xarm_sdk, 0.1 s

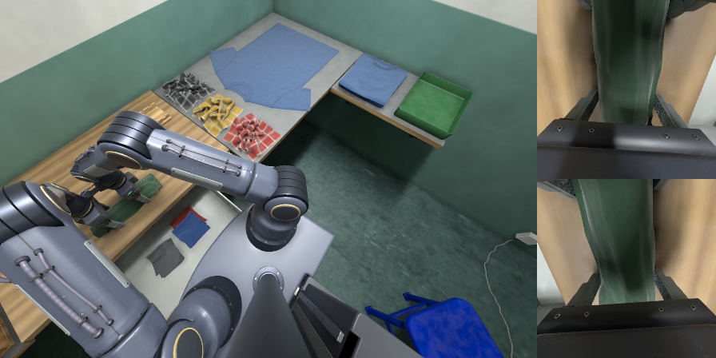R 573 46 834, 0 0 -100, 100 -9 0, 86. L 579 166 833, -1 0 -100, -100 9 0, 89. Base. Head -55 66. Camera 8 -48 1533, 23 -33 -91, -82 -57 0
right.set_servo_cartesian([572.6, 45.7, 833.8, -179.9, 0.1, 84.8])
right.set_gripper_position(664)
left.set_servo_cartesian([579.2, 166.4, 833.1, 179.7, -0.3, -95.4])
left.set_gripper_position(687)
base.move(0.0, 0.0, 0.0)
head.move(-55.0, 66.0)

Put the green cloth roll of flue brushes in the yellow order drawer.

right.set_servo_cartesian([571.7, 45.6, 833.2, -179.9, 0.1, 84.8])
right.set_gripper_position(652)
left.set_servo_cartesian([579.4, 166.1, 833.3, 179.7, -0.3, -95.5])
left.set_gripper_position(664)
head.move(-54.8, 66.0)
